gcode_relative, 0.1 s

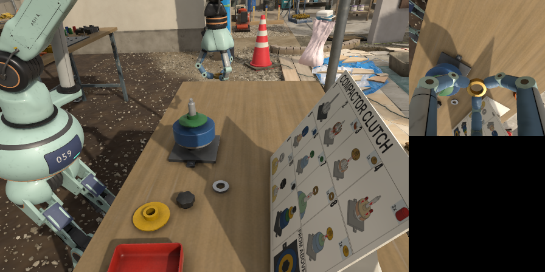R 527 251 187, 1 0 -100, 95 31 1, 29, tips 0 -23 132, 19 11 132, -19 11 132. Base. Camera 838 -500 480, -38 76 -52, 91 41 -6

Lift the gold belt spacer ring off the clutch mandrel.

G91 G1 X3.1 Y12.3 Z-17.1 A0.1 B0.0 C1.6 S13.7
